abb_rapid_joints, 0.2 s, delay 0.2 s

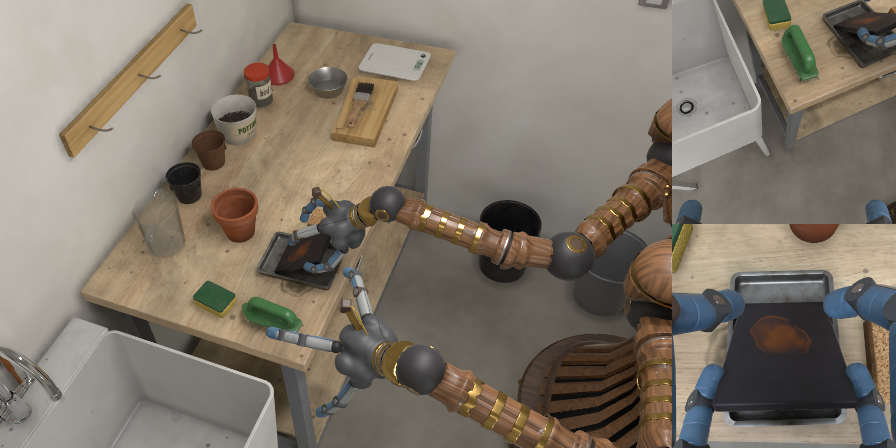R joints -70 90 79 70 96 54 -46, 888 215 109, 72 1 -69, -47 -72 -51, 103, tips 0 -56 179, 56 0 179, 28 66 177, -67 -26 178. L joints 97 103 -74 100 -55 52 -67, 677 575 277, 73 -35 -59, 8 -81 58, 195, tips 0 137 158, 138 0 161, 0 -137 162, -137 0 162. Torso joints 151. Camera 330 1257 1455, 28 -61 -74, -93 -37 -5
T_ROB_R: MoveAbsJ [-69.6,89.6,78.5,70.0,95.6,54.0,-46.2], vmax, fine, tool0;
T_ROB_R: g_MoveTo 102.5;
T_ROB_R: Set_thumb [0.0,-56.2,178.7];
T_ROB_R: Set_index [56.2,0.0,178.7];
T_ROB_R: Set_middle [28.3,66.0,177.0];
T_ROB_R: Set_ring [-66.6,-25.7,177.8];
T_ROB_L: MoveAbsJ [97.3,103.1,-73.8,100.4,-55.0,51.8,-67.1], vmax, fine, tool0;
T_ROB_L: g_MoveTo 195.4;
T_ROB_L: Set_thumb [0.0,136.7,158.5];
T_ROB_L: Set_index [138.4,0.0,161.5];
T_ROB_L: Set_middle [-0.2,-137.2,162.0];
T_ROB_L: Set_ring [-137.0,-0.2,162.2];
Set_torso [151.4];

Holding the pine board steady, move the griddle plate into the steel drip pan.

T_ROB_R: MoveAbsJ [-69.1,87.7,79.7,69.2,96.4,52.5,-45.6], vmax, fine, tool0;
T_ROB_R: g_MoveTo 87.5;
T_ROB_R: Set_thumb [0.0,-56.4,179.0];
T_ROB_R: Set_index [56.6,0.0,178.8];
T_ROB_R: Set_middle [-25.1,14.7,158.7];
T_ROB_R: Set_ring [-15.1,24.0,158.9];
T_ROB_L: MoveAbsJ [97.4,103.2,-73.7,100.5,-55.0,51.8,-67.1], vmax, fine, tool0;
T_ROB_L: Set_thumb [0.0,136.5,158.6];
T_ROB_L: Set_index [138.4,0.0,161.6];
T_ROB_L: Set_middle [-0.2,-138.1,161.3];
T_ROB_L: Set_ring [-138.1,-0.3,161.3];
